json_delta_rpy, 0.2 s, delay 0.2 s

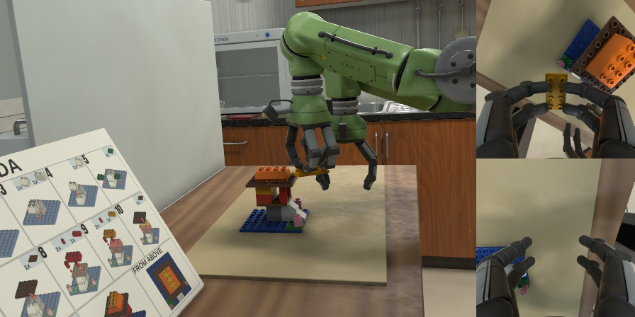R 398 -75 74, 0 0 -100, -100 -9 0, 72, tips 18 -44 146, 18 44 147, -18 44 147, -18 -44 146. L 443 63 131, -1 0 -100, 62 -79 -1, 17, tips 18 17 130, 18 -16 131, -18 -18 131, -18 18 131. Base. Camera 234 1015 366, 35 -92 -20, -94 -34 -8

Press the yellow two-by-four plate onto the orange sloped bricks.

{"left": {"position": {"x": 28.3, "y": -13.2, "z": -2.3}, "rotation": {"roll": 0.1, "pitch": -0.1, "yaw": -10.4}, "grip": 0.02}}
